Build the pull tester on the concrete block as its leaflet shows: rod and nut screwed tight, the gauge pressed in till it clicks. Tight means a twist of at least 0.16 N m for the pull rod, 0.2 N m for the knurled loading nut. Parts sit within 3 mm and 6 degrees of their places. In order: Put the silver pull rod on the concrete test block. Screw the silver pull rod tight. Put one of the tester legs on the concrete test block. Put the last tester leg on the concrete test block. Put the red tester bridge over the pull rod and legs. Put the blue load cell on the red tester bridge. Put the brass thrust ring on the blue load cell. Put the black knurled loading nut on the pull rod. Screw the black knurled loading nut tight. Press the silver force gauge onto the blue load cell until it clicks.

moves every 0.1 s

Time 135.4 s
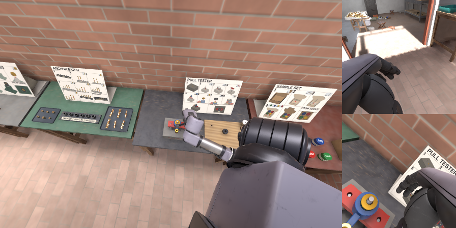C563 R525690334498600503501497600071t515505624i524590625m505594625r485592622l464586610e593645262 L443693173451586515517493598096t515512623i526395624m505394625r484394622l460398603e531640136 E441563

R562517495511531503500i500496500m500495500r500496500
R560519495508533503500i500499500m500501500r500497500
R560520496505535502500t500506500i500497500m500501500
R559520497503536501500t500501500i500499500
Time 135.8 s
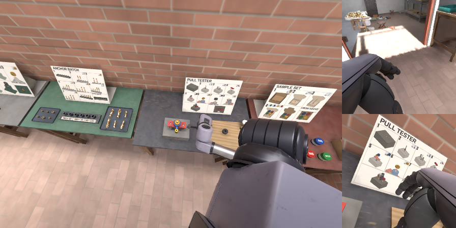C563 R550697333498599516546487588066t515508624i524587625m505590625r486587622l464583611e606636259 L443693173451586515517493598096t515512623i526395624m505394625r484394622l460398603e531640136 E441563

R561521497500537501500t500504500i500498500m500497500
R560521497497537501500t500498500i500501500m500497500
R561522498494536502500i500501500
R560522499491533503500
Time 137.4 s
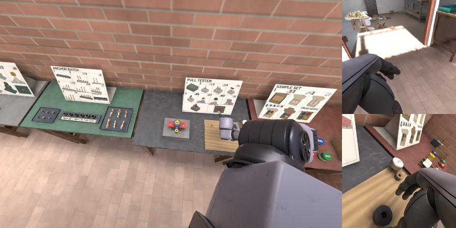C563 R606723331500600500599500517063t515508624i524586625m505587625r486587622l464583611e622618284 L443693173451586515517493598096t515512623i526395624m505394625r484394622l460398603e531640136 E441563

R499519504
R499523504t500502500i500498500m500498500r500499500
R499523503t500504500i500496500m500495500r500495500l500501499
R500520501t501511500i500495500m500497500l500499499
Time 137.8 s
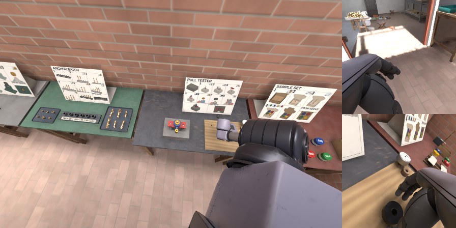C563 R606731333500600500599500517060t515509624i524584625m505585625r486586622l465583611e616626282 L443693173451586515517493598096t515512623i526395624m505394625r484394622l460398603e531640136 E441563

R500515500t500501500i500499500m500499500r500499500l499505499
R500509500t500503500i500498500m500498500r500499500l499503498
R500504500t500497500i500501500l500502498
Ri500499500m500499500
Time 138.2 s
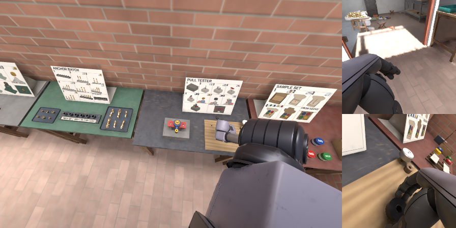C563 R606736333500600500599500517053t515513625i524582625m505582625r486583622l465582611e613630280 L443693173451586515517493598096t515512623i526395624m505394625r484394622l460398603e531640136 E441563

Rt500498500l501497499
Rt500503500i500496500m500497500r500497500l499504499
Rt500505500i500495500m500495500r500495500l500501500
Ri500495500m500495500r500495500l501497500
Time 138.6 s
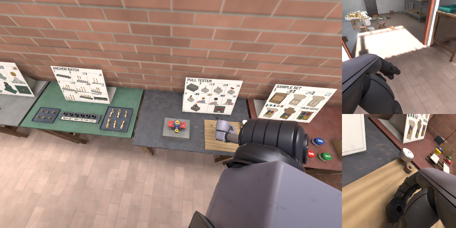C563 R606736333500600500599500517049t515515625i523579625m505579625r486580622l464584610e613630280 L443693173451586515517493598096t515512623i526395624m505394625r484394622l460398603e531640136 E441563

Rt500504500i500495500m500495500r500495500l501496500
Rt500504500i500495500m500495500r500495500l501496500
Rt500504500i500495500m500495500r500494500l501497500
Rt500504500i500501500m500495500r500494500l501496500
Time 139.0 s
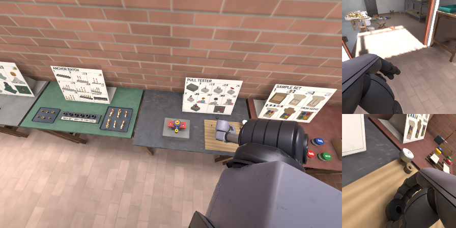C563 R606736333500600500599500517040t515519625i523573626m505574626r487573622l466577610e613630280 L443693173451586515517493598096t515512623i526395624m505394625r484394622l460398603e531640136 E441563

Rt500507499i500496499m500498499r500495500l501495500
Rt502524494i499488497m500494498l501493500
Rt503537487i498480495m500490496r500498500l501494500
R500499500m500489496
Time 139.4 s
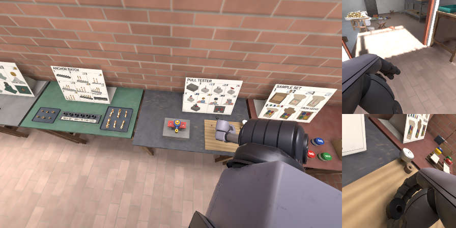C563 R606736333500600500599500517036t515522624i523573625m505574625r487569622l467571610e613630280 L443693173451586515517493598096t515512623i526395624m505394625r484394622l460398603e531640136 E441563

R500496500t504536487i498478494m500486496r500498500l501496500
R500490500t505535487i498477494m500485496
R501484500t505536486i498476493m500484495
R501479500t506537485
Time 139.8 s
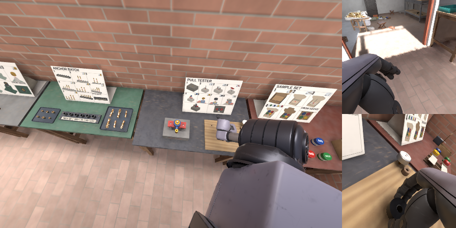C563 R606732333500600500599500517035t514523624i523573625m505575626r487567622l468567610e615627281 L443693173451586515517493598096t515512623i526395624m505394625r484394622l460398603e531640136 E441563

R501474501t506539484i498475493m500484495
R500475501
R500482500
R499490499
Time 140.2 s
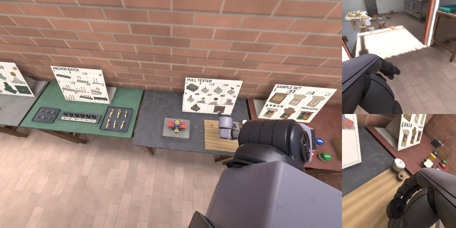C563 R606723332500600500599500517035t514523624i523573626m505575626r487567622l468567610e621619285 L443693173451586515517493598096t515512623i526395624m505394625r484394622l460398603e531640136 E441563

hold
hold
hold
R493499503499497502500
R484499507498493503500
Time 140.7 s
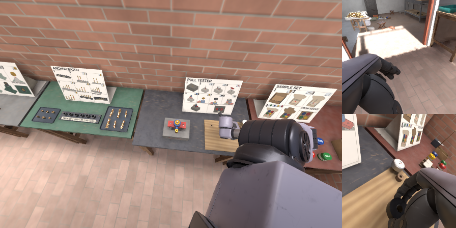C563 R605722333499600499598501518035t514523624i523573626m505575626r487567622l468567610e622618286 L443693173451586515517493598096t515512623i526395624m505394625r484394622l460398603e531640136 E441563

R466498514497485506500
R452498518495478508500t507539484i498475492
R441494522495472508500
R439491523495469508500
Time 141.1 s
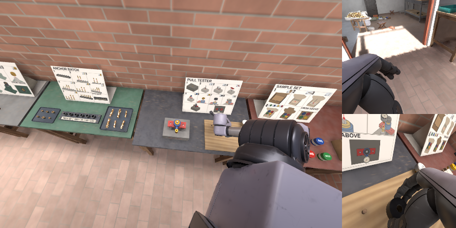C563 R590722338492599493591510540035t515523624i523573626m505575626r487567622l468567610e618621289 L443693173451586515517493598096t515512623i526395624m505394625r484394622l460398603e531640136 E441563

R439488522496468507500
R439485521498467506500
R438481520499465505500
R441479519499464504500
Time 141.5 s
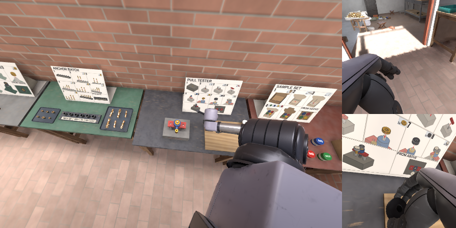C563 R561715347489598482557521579035t515523624i523573626m505574626r487567622l468567610e612627292 L443693173450586515517493598096t515512623i526395624m505394625r484394622l460398603e531640136 E441563

R442476519500462502500
R445474518502461500500
R446471516503459498500
R452471515504460496500
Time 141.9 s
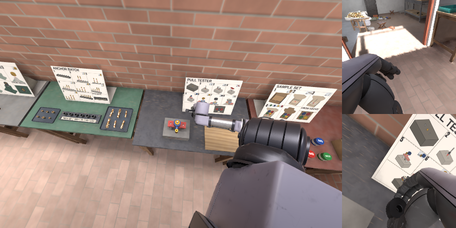C563 R538705354500598480507520598035t515523624i523573626m505574626r487567622l468567610e605631297 L443693173450586515517493598096t515512623i526395624m505394625r484394622l460398603e531640136 E441563

R457472514504459494500
R463474511504460493500
R468475509503460491500
R472478508503461490500
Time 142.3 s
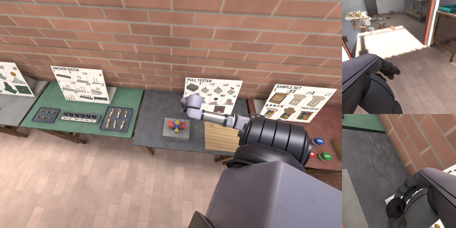C563 R523694359519598491454517587035t515523624i523573626m505574626r487567622l468567610e597634303 L443693173451586515517493598096t515512623i526395624m505394625r484394622l460398603e531640136 E441563

R477482506502462489500
R481485503500461488500
R485487500498460488500
R488490498497461489500
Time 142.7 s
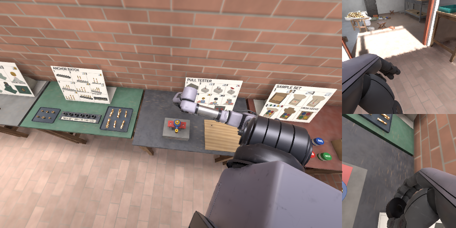C563 R515687361535593507418527550035t515523624i523573626m505574626r487567622l468567610e590636308 L443693173450586515517493598096t515512623i526395624m505394625r484394622l460398603e531640136 E441563

R491494495496461489500
R492496493494461490500
R494498490492461491500
R496499489490461492500
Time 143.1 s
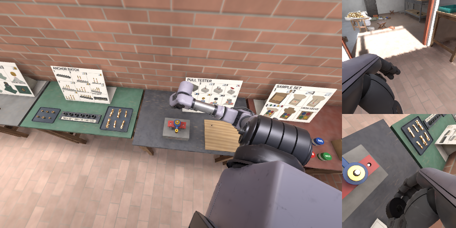C563 R512685359540589522409541498035t515523624i523573626m505574626r487567622l468567610e585636312 L443693173451586515517493598096t515512623i526395624m505394625r484394622l460398603e531640136 E441563

R497501486488461494500
R498501484487461496500
R499501482486461498500
R500501481485463500500
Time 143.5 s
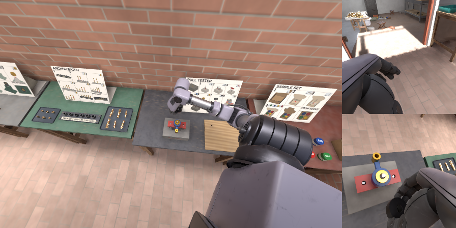C563 R511686352532591527428542444035t515523624i523573626m505574626r487567622l468567610e580636315 L443693173451586515517493598096t515512623i526395624m505394625r484394622l460398603e531640136 E441563

R500500479484463503500
R500499478483463505500
R501499478482465506500
R500499478482466508500
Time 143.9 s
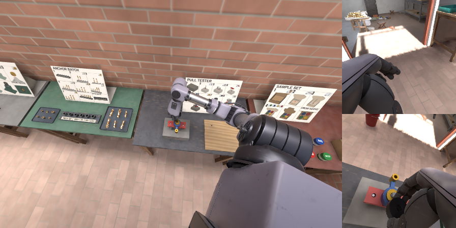C563 R510686343514598517467521408035t515523624i523573626m505574626r487567622l468567610e577636317 L443693173451586515517493598096t515512623i526395624m505394625r484394622l460398603e531640136 E441563

R500499481484472508500
R500500485487478507500
R501501491492487505500
R501502495496493503500
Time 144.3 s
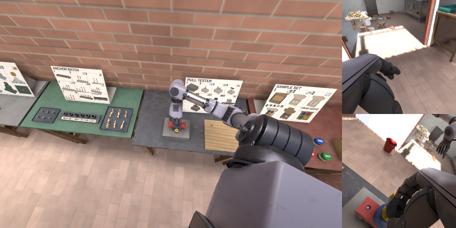C563 R510686336500600502498502400035t515523624i523573626m505574626r487567622l468567610e574637317 L443693173451586515517493598096t515512623i526395624m505394625r484394622l460398603e531640136 E441563

hold
hold
hold
hold
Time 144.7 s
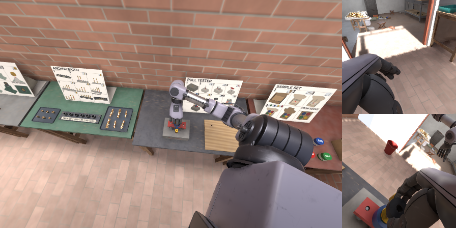C563 R510686336499600501500501400035t515523624i523573626m505574626r487567622l468567610e574637317 L443693173451586515517493598096t515512623i526395624m505394625r484394622l460398603e531640136 E441563

R499504499499500499500
R498508499
R498509499
R499506499
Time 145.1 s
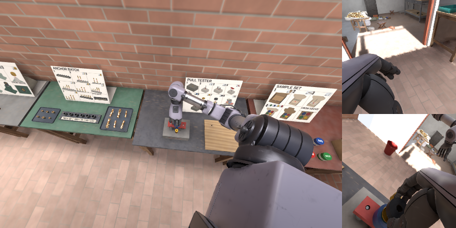C563 R509689335500600499500499400035t515523624i523573626m505574626r487567622l468567610e571639315 L443693173451586515517493598096t515512623i526395624m505394625r484394622l460398603e531640136 E441563

R500504500
R500503500
R500503500
R500503500
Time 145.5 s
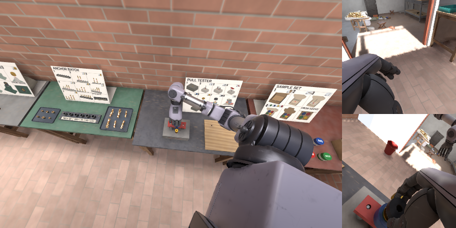C563 R509691335500600500500500400035t515523624i523573626m505574626r487567622l468567610e571639314 L443693173451586515517493598096t515512623i526395624m505394625r484394622l460398603e531640136 E441563

R500503500
R500502500
R500502500
R500503500t506538484m500483494
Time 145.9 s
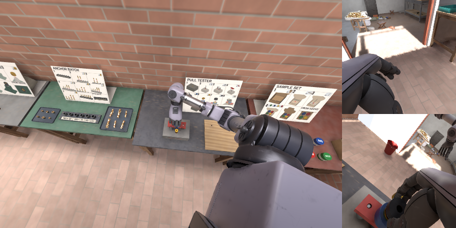C563 R509692335500600500500500400035t515523624i523573625m505574626r487567622l468567610e570640314 L443693173451586515517493598096t515512623i526395624m505394625r484394622l460398603e531640136 E441563

hold
hold
R500501500500515500500
R501501499500531500500
